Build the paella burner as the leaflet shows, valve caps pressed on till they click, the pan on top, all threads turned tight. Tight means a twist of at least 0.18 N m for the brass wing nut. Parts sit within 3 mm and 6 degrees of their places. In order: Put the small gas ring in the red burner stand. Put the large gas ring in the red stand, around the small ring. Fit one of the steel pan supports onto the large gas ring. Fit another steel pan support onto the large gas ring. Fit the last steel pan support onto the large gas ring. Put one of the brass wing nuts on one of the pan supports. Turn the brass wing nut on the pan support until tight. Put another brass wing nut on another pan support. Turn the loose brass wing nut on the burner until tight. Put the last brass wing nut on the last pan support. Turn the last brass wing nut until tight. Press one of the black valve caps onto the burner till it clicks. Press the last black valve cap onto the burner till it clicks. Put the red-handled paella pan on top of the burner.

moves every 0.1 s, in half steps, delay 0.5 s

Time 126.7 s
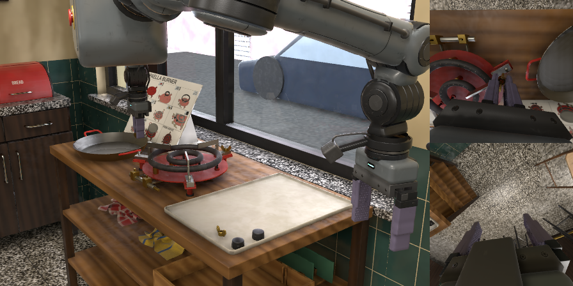C517 R564591429500600500529500404094e506496394 L431625678500600500454500589016e397491666

hold
hold
L501500498
hold
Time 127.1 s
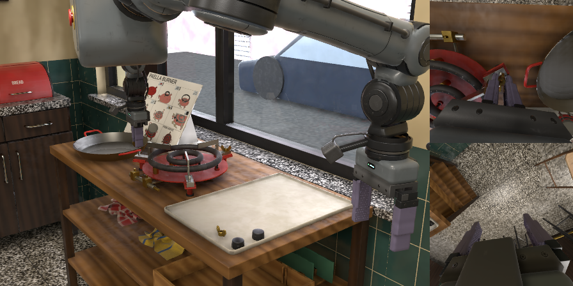C517 R564591429500600500529500404094e506496394 L431634679500600500454500589016e404495669

hold
hold
hold
hold
hold
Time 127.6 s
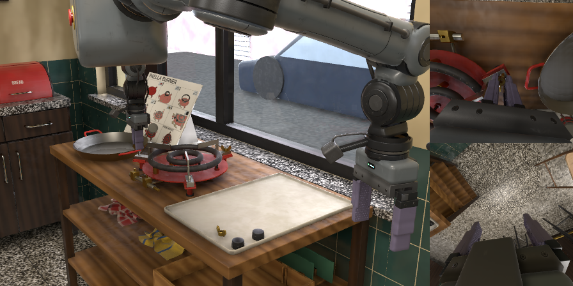C517 R564591429500600500529500404094e506496394 L431635679500600500454500589016e404495669

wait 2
L502502501
L503504503
L503506503
L502508501
L500508500
L500508500
L500510500
L500510500
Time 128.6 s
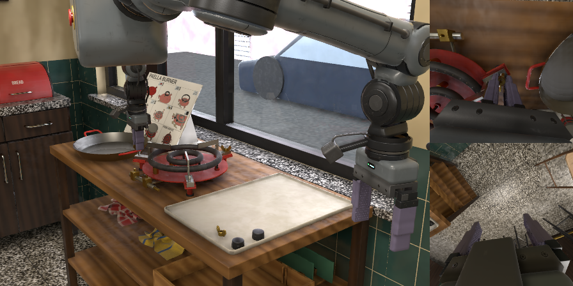C517 R564591429500600500529500404094e506496394 L431636679500600500454500589016e405496669

L500508500
L500508500
L500508500
L501506498
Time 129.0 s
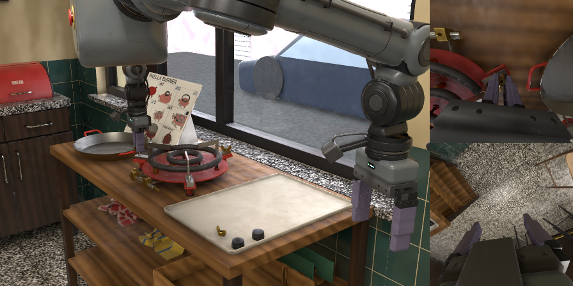C517 R564591429500600500529500404094e506496394 L431638679500600500454500589016e407497670

L500500500
hold
hold
hold
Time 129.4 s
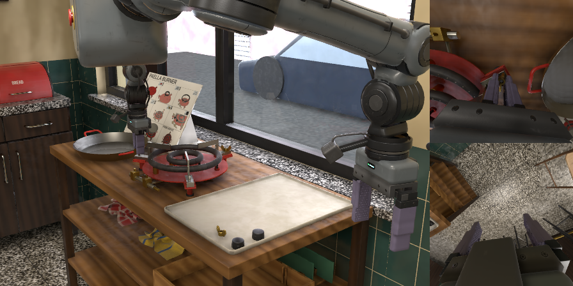C517 R564591429500600500529500404094e506496394 L431640679500600500454500589016e408498671

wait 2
L501500498500510500500
L501500498500524500500
L500500500500552500500
L500500500500578500500
L498500499500592500500
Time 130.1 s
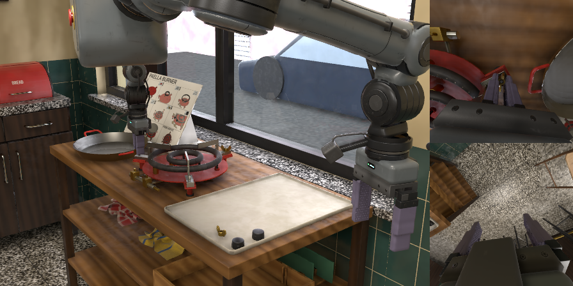C517 R564591429500600500529500404094e506496394 L431640679500600500454500589016e409498671

L498500499500596500500
L498500499500598500500
L500500500500598500500
L500502500500600500500
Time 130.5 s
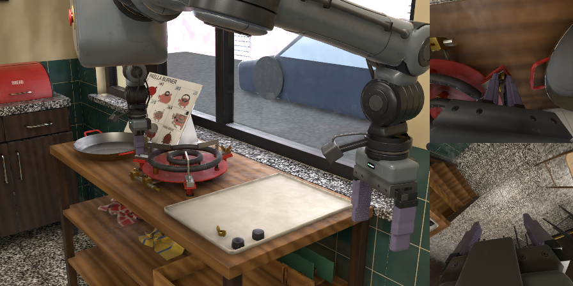C517 R564591429500600500529500404094e506496394 L431640679500600500474500596016e409498671

L500502500500600500500
L500502500500598500500
L500502500500598500500
L500502500500598500500
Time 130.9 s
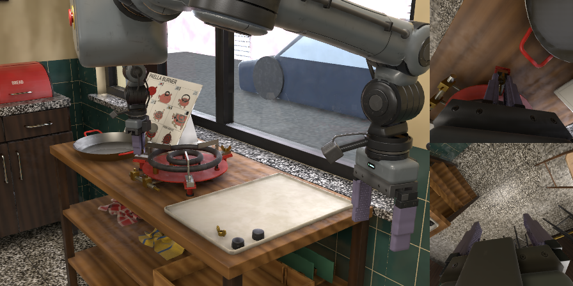C517 R564591429500600500529500404094e506496394 L431640679500600500552500585016e410498671

L500502500500592500500
L500502500498570499500
L500502500498544499510
L500502500500522500506
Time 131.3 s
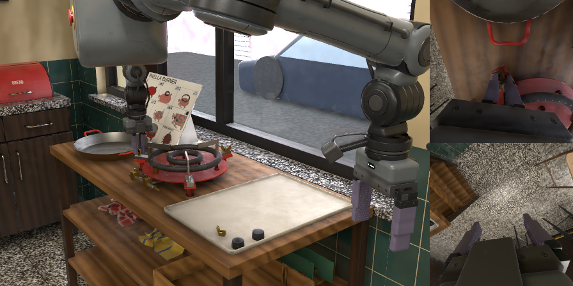C517 R564591429500600500529500404094e506496394 L431640679500600500593500536016e410498671

hold
hold
hold
hold
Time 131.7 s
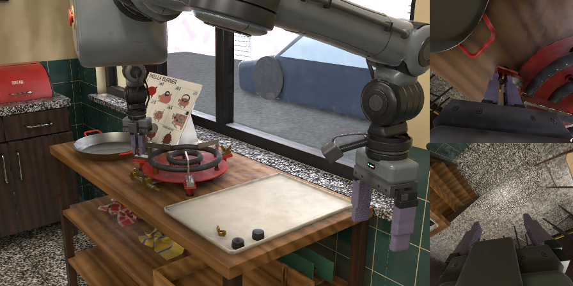C517 R564591429500600500529500404094e506496394 L431640679500600500596500471016e411498671

hold
hold
L500498500
L500492500
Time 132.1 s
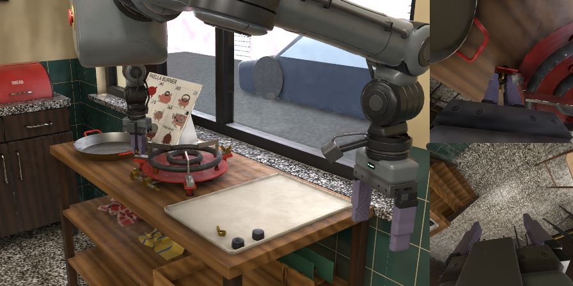C517 R564591429500600500529500404094e506496394 L431640679500600499592500462016e411498671

L502486501
L500476503500500497500
L496470502498500496478
L482478506496500489500e472480490
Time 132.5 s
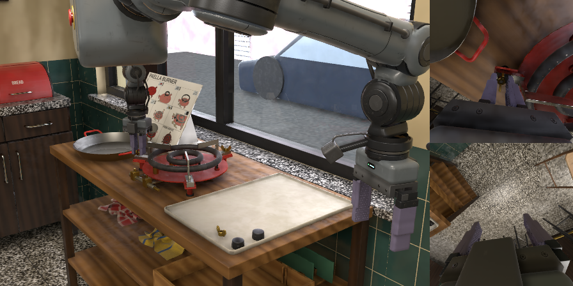C517 R564591429500600500529500404094e506496394 L431640679500600499592500462022e411498671

L475490511493500484500e475486489
L475496511493500484500
L484498507496500489500
L492500504
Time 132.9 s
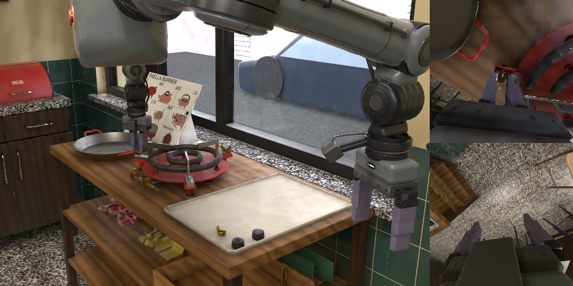C517 R564591429500600500529500404094e506496394 L431636679501600499593498462022e407494670

hold
hold
hold
hold
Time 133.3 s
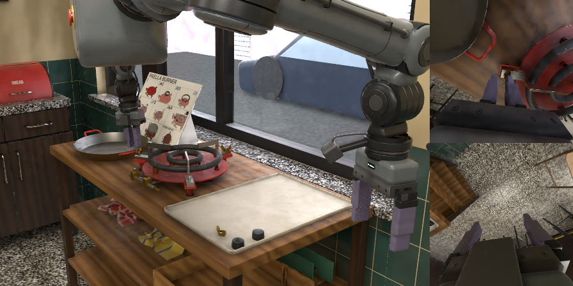C517 R564592429500600500529500404094e506496394 L426634681512599495592487462005e403491669

hold
L502508501498500499500
L505516507
L511516515
L517512520
L527508517
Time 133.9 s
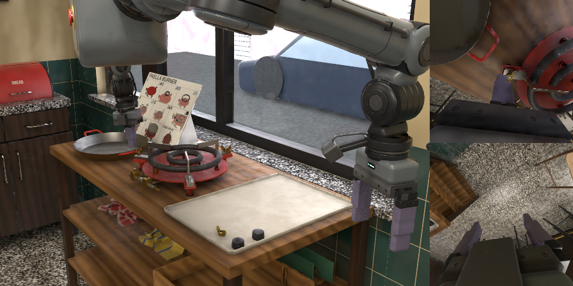C517 R564591429500600500529500404094e506496394 L426634681513599495592486462000e403491669

L534504513
L537502500
L541500485
L536500470
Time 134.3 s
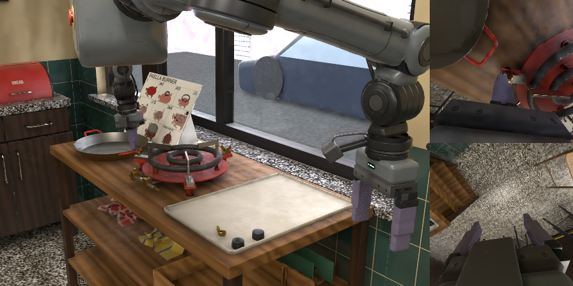C517 R564591429500600500529500404094e506496394 L427637683513599494592486463000e406494670

L517500457
L496500455
L482500456
L468500463
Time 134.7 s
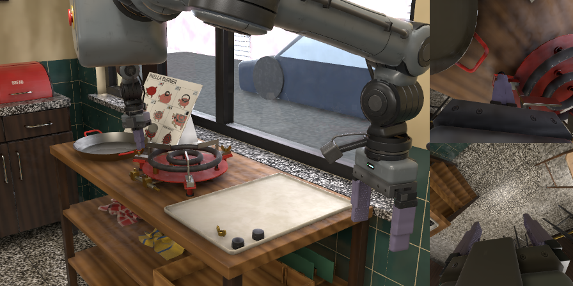C517 R564592429500600500529500404094e506496394 L435637684513599494592486463000e409496671

L461500478
L459500497
L460500513
L466500529
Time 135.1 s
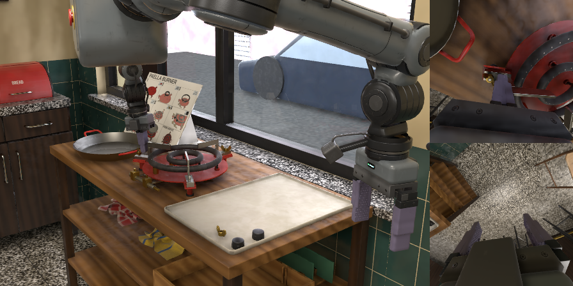C517 R564591429500600500529500404094e506496394 L436637676513599494592486462000e408496671

L481500541
L500500547
L516500547
L529500540
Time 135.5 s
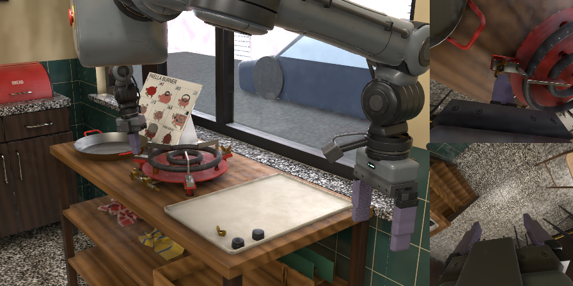C517 R564591429500600500529500404094e506496394 L428637673513599494591485462000e406494670

L539500525
L543500505
L540500489
L537500474
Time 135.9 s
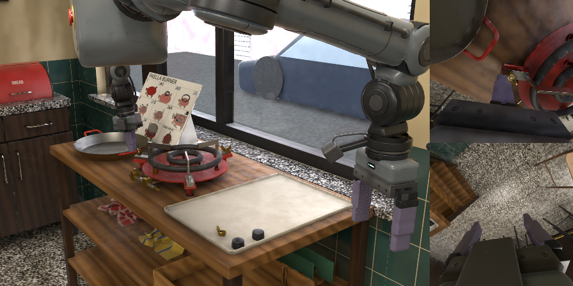C517 R564591429500600500529500404094e506496394 L426638681513599494592485463000e407494670

L522500461
L500500453
L484500453
L472500458e484494497
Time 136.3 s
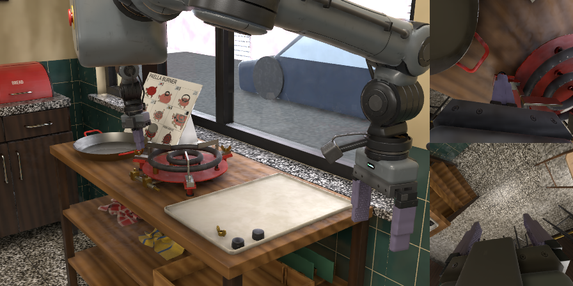C517 R564592429500600500529500404094e506496394 L433637685513599494592486463000e409496671

L464500475e483494496
L458500494
L460500508
L462502523
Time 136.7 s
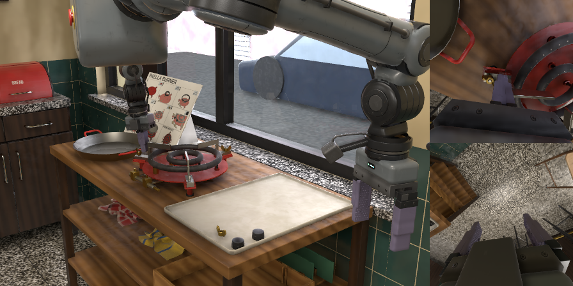C517 R564591429500600500529500404094e506496394 L436637675513599494592486462000e408495671

L474502538
L496500546
L511500546
L524498543
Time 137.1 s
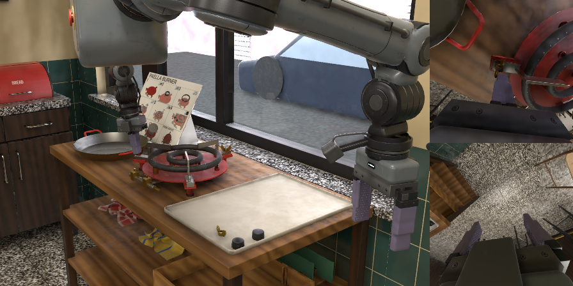C517 R564591429500600500529500404094e506496394 L430637673514599494591485462000e406494670

L537498531
L542500509
L542502493
L538500480
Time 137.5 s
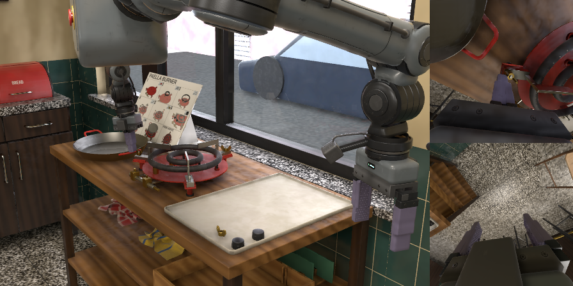C517 R564591429500600500529500404094e506496394 L426638680513599494592485462000e406494670

L528500463
L506500455
L489502454
L475502458
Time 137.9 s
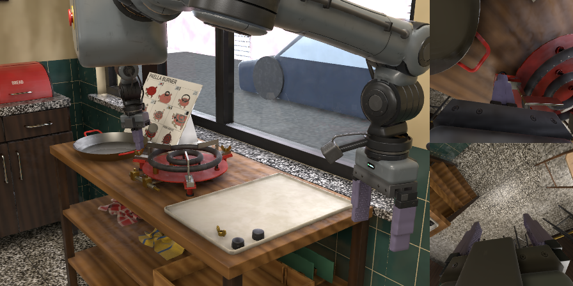C517 R564592429500600500529500404094e506496394 L432638685512599494592486463000e408496671

L466500469
L459500487
L457500501
L463500519
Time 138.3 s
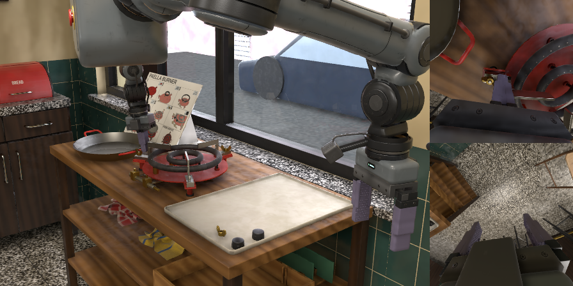C517 R564591429500600500529500404094e506496394 L437637678513599495592486462000e409496671

L470500535
L488500545
L506500546
L521500544
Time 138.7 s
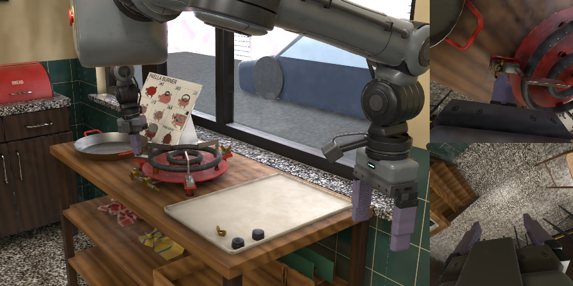C517 R564591429500600500529500404094e506496394 L430638673514599494591485462000e407494670

L536500535
L542500515
L543500499
L540500484
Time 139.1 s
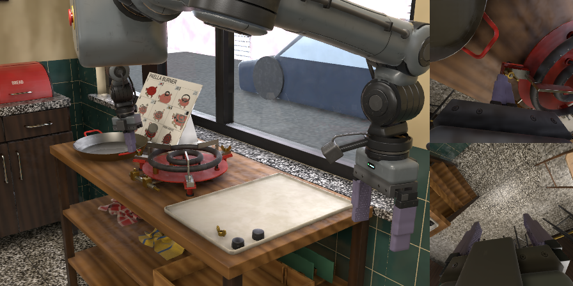C517 R564591429500600500529500404094e506496394 L426638680513599494592486463000e407495670

L534500469
L513500456
L494500454
Re499500502 L481502458e485496496
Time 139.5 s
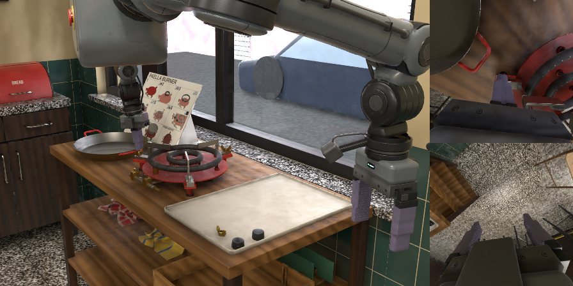C517 R564591429500600500529500404094e506496394 L432638685512599494592486463000e409496671

L474502465
L475500479
L478498489
L490494497
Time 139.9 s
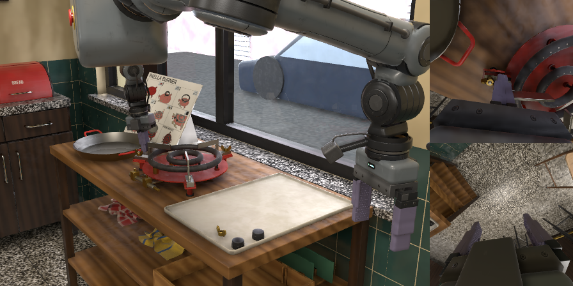C517 R564591429500600500529500404094e506496394 L437638677513599495592486462000e409496671

L500490500
L503484503
L502480504502500501526
L499486517504500508500
